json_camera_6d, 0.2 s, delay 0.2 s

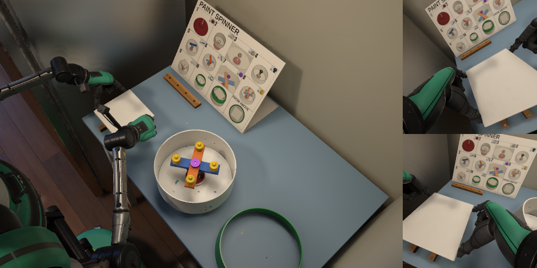R -215 -19 1214, -30 17 94, 77 -55 34, 72, tips 12 -12 123, 14 106 123, 6 43 74, -10 40 66, -19 34 60. L -320 -125 1278, 11 63 77, -76 55 -34, 72, tips 12 12 123, 13 -106 123, 6 -44 74, -10 -41 66, -20 -34 61. Base. Camera 1096, 1 -53 -85
{"right": {"position": [-0.215, -0.019, 1.214], "rotation": [-0.569, -0.821, -0.035, 0.767, -0.546, 0.338], "gripper": 0.072, "thumb": [0.012, -0.012, 0.123], "index": [0.014, 0.106, 0.123], "middle": [0.006, 0.043, 0.074], "ring": [-0.010, 0.040, 0.066], "little": [-0.019, 0.034, 0.060]}, "left": {"position": [-0.320, -0.125, 1.278], "rotation": [0.638, 0.549, -0.540, -0.762, 0.551, -0.340], "gripper": 0.072, "thumb": [0.012, 0.012, 0.123], "index": [0.013, -0.106, 0.123], "middle": [0.006, -0.044, 0.074], "ring": [-0.010, -0.041, 0.066], "little": [-0.020, -0.034, 0.061]}, "base": [0.000, 0.000, 0.000]}

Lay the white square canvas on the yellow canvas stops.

{"right": {"position": [-0.163, -0.004, 1.143], "rotation": [-0.548, -0.836, -0.034, 0.785, -0.527, 0.326], "gripper": 0.071, "thumb": [0.015, -0.012, 0.123], "index": [0.016, 0.106, 0.124], "middle": [0.006, 0.044, 0.074], "ring": [-0.010, 0.040, 0.066], "little": [-0.019, 0.035, 0.060]}, "left": {"position": [-0.260, -0.110, 1.207], "rotation": [0.613, 0.565, -0.553, -0.783, 0.528, -0.329], "gripper": 0.072, "thumb": [0.015, 0.012, 0.123], "index": [0.015, -0.106, 0.124], "middle": [0.006, -0.044, 0.074], "ring": [-0.010, -0.041, 0.065], "little": [-0.019, -0.034, 0.061]}, "base": [0.000, 0.000, 0.000]}
